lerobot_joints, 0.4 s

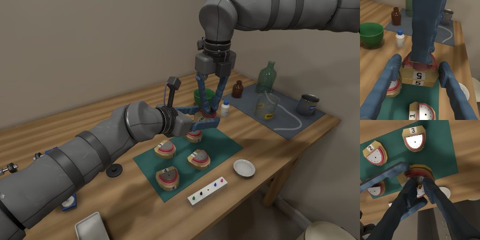R joints 95 8 -94 78 -119 107 28, 553 35 190, 0 0 -100, 13 -99 0, 12. L joints 54 54 -70 111 -89 29 -42, 545 55 163, 35 -85 -39, -93 -38 0, 67. Camera 141 283 508, 74 -27 -62, -34 -94 0
{"right_j1.pos": 95.2, "right_j2.pos": 8.5, "right_j3.pos": -93.8, "right_j4.pos": 78.2, "right_j5.pos": -118.6, "right_j6.pos": 106.9, "right_j7.pos": 27.9, "right_grip.pos": 10, "left_j1.pos": 54.0, "left_j2.pos": 53.8, "left_j3.pos": -70.1, "left_j4.pos": 111.3, "left_j5.pos": -88.6, "left_j6.pos": 28.9, "left_j7.pos": -41.9, "left_grip.pos": 54}

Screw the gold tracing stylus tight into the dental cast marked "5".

{"right_j1.pos": 98.9, "right_j2.pos": 8.2, "right_j3.pos": -99.1, "right_j4.pos": 78.3, "right_j5.pos": -111.3, "right_j6.pos": 101.3, "right_j7.pos": -26.8, "right_grip.pos": 10, "left_j1.pos": 54.0, "left_j2.pos": 53.9, "left_j3.pos": -70.1, "left_j4.pos": 111.3, "left_j5.pos": -88.6, "left_j6.pos": 28.8, "left_j7.pos": -42.0, "left_grip.pos": 46}
